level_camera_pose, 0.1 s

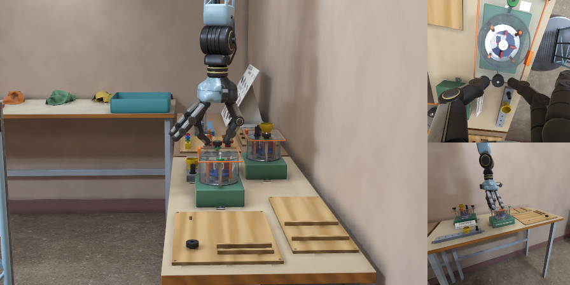R 11 334 1709, 0 100 0, -99 0 -17, 37, tips 0 -31 176, 30 122 159, 0 29 178, -30 124 157. Camera 484, 0 20 98, 100 0 0
R503583677500600500401500483037t500500500i500500500m500500500r500500500

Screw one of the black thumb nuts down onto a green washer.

R503584677500600500410500457037t500499500i500504496m500499500
